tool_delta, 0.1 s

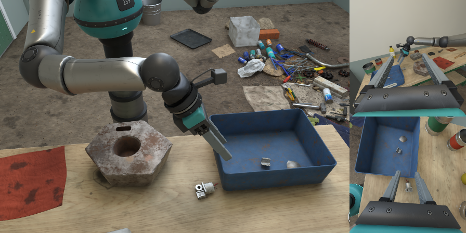R 95 461 414, 56 83 -5, 9 -11 -99, 40. L 79 237 756, -26 7 -96, -97 0 26, 80. Camera 1436, -2 66 75, 100 3 0

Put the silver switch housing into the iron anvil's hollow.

R455513502510502492500 L500500500
